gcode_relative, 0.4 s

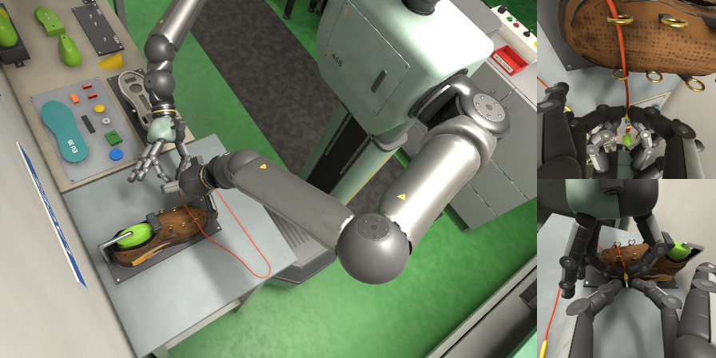R 521 -95 924, 27 84 -47, 92 -8 39, 13, tips 0 -16 145, 23 97 134, 0 15 147, -23 97 134. L 527 -68 911, 34 -44 -83, 92 -3 39, 0, tips 0 11 129, 23 -85 142, 0 -8 131, -23 -85 142. Base. Camera 713 324 1779, -41 -30 -86, -82 54 20

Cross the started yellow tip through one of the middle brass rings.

T1 G91 G1 X-0.1 Y-2.5 Z1.5 A0.0 B0.0 C0.0 S13.2
T1 M100 (index) 0.0 -0.2 -0.1
T1 M100 (ring) 0.0 -0.2 -0.1
T2 G91 G1 X-0.1 Y1.4 Z0.6 A0.0 B0.0 C0.0 S0.0
T2 M100 (ring) 0.0 -0.9 -0.2
